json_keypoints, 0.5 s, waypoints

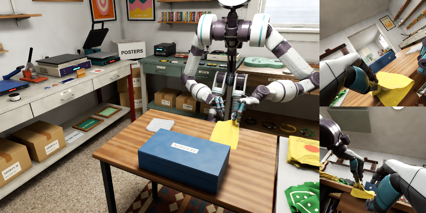R 515 66 816, 78 46 -42, 47 0 88, 50, tips 21 23 153, 30 93 155, 6 93 154. L 637 177 855, 61 -21 -76, -72 26 -64, 0, tips 23 -51 154, 33 -66 156, 6 -60 153. Base. Camera 1824 294 1456, -80 -42 -42, -45 89 -2
{"right": {"points": [421.1, 11.1, 865.9, 498.5, 66.5, 784.9, 531.4, 66.5, 846.2], "thumb": [21.4, 23.2, 153.2], "index": [29.8, 93.4, 154.6], "middle": [5.6, 93.1, 154.4]}, "left": {"points": [563.3, 201.7, 946.7, 629.5, 179.6, 848.5, 643.9, 174.4, 861.4], "thumb": [22.9, -51.0, 154.4], "index": [32.8, -66.0, 156.0], "middle": [6.1, -59.6, 153.4]}, "base": [0.0, 0.0, 0.000]}

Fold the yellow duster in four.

{"right": {"points": [421.6, 11.1, 865.9, 498.9, 66.6, 784.9, 531.7, 66.6, 846.1], "thumb": [21.7, 22.5, 153.0], "index": [29.8, 93.5, 154.6], "middle": [5.6, 93.0, 154.4]}, "left": {"points": [606.9, 200.3, 970.0, 647.9, 172.4, 860.3, 663.0, 163.5, 870.0], "thumb": [24.4, -79.2, 143.2], "index": [28.9, -45.8, 147.8], "middle": [6.5, -54.6, 150.7]}, "base": [0.1, 0.0, 0.000]}
